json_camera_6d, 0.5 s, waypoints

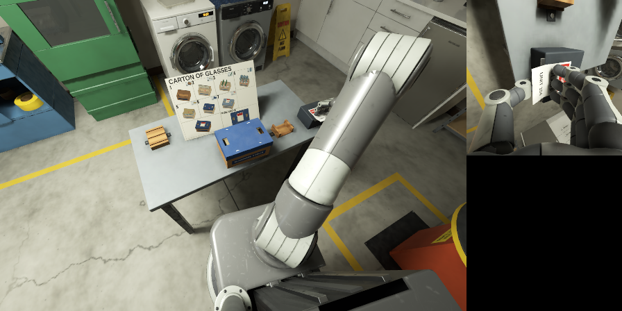R 457 -197 935, -19 7 98, -33 -95 1, 27, tips 0 -26 176, 30 25 178, 0 25 178, -30 25 178. Base. Camera 772, 0 -54 -84
{"arm": {"position": [0.457, -0.197, 0.935], "rotation": [-0.926, 0.318, -0.202, -0.326, -0.945, 0.009], "gripper": 0.027, "thumb": [0.000, -0.026, 0.176], "index": [0.030, 0.025, 0.178], "middle": [0.000, 0.025, 0.178], "ring": [-0.030, 0.025, 0.178]}, "base": [0.000, 0.000, 0.000]}

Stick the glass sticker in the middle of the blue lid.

{"arm": {"position": [0.459, -0.195, 0.930], "rotation": [-0.926, 0.318, -0.202, -0.326, -0.945, 0.009], "gripper": 0.008, "thumb": [0.000, -0.015, 0.176], "index": [0.030, 0.015, 0.178], "middle": [0.000, 0.015, 0.178], "ring": [-0.030, 0.015, 0.178]}, "base": [0.000, 0.000, 0.000]}
